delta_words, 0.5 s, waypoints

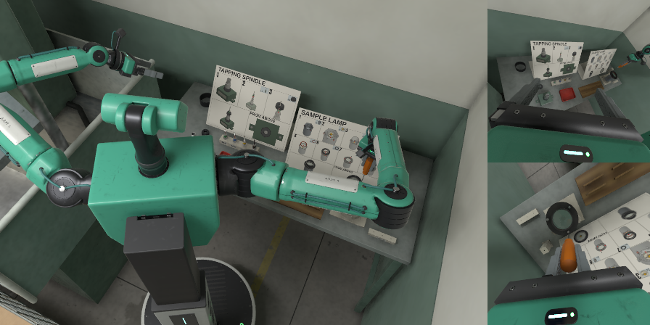R 463 1194 853, 0 100 -1, -74 1 67, 25. L -334 937 1098, 76 58 31, 53 -27 -80, 110. Base. Camera 2283, -1 81 59, 100 1 0

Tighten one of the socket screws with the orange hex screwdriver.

R down 7 cw 39 close 25 L right 0 tipaway 0 B500500500
